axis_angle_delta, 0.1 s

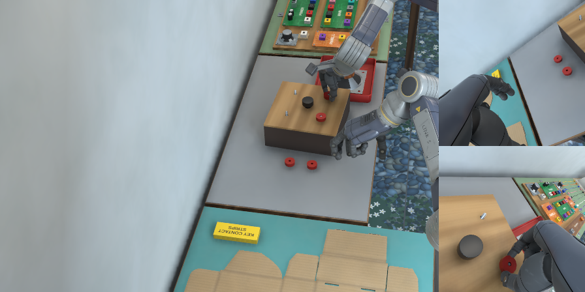R 491 -154 98, 0 0 -100, 45 -90 0, 11, tips 13 29 124, 15 65 125, 6 44 63, -10 42 57, -22 41 51. L 401 185 191, 0 0 -100, -100 0 0, 84, tips 15 3 125, 24 -96 125, 7 -96 125, -10 -40 66, -21 -39 59. Base. Camera 424 1342 1288, 19 -71 -67, -98 -17 -10

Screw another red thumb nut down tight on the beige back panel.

right position: 0.1 0.1 0.1; rotation: 0.10 0.15 -0.98 1.9; gripper: 0.0; thumb: 0.6 1.5 -0.4; index: 0.2 -1.3 -0.4; middle: 0.0 0.1 -0.1; ring: -0.1 0.1 -0.1; little: 0.0 0.1 0.0
left position: 0.0 0.0 0.0; gripper: 8.4; thumb: 0.0 0.0 0.0; index: 0.0 0.0 0.0; middle: 0.0 0.0 0.0; ring: 0.0 0.0 0.0; little: 0.0 0.0 0.0
base: 0.0 0.0 0.0
